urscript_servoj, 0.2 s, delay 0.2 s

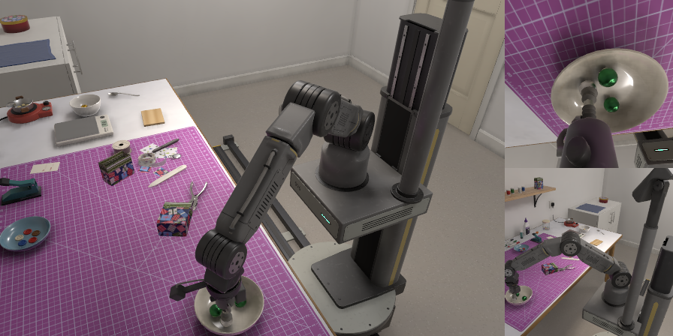R joints -35 50 -4 74 4 56 30, 556 309 26, 0 0 -100, -1 -100 0, 0. Torso joints 376. Base. Camera 705 800 792, -32 -74 -59, -91 40 -1
servoj([-0.6022, 0.8712, -0.0731, 1.2997, 0.0667, 0.9748, 0.5227])
rq_move(255)
set_torso([0.376])
set_base([0.000, 0.000, 0.0000])

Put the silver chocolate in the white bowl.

servoj([-0.6015, 0.8521, -0.0740, 1.2917, 0.0650, 1.0021, 0.5227])
